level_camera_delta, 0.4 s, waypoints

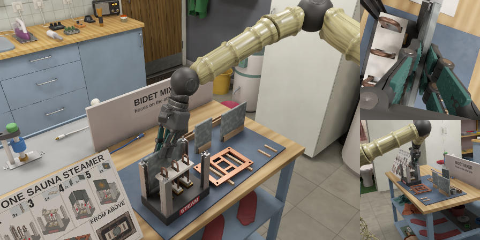R -62 607 756, -31 91 -29, -68 0 73, 9. Camera 788, -1 54 84, 100 2 0

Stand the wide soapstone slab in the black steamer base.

R501510500500500500491
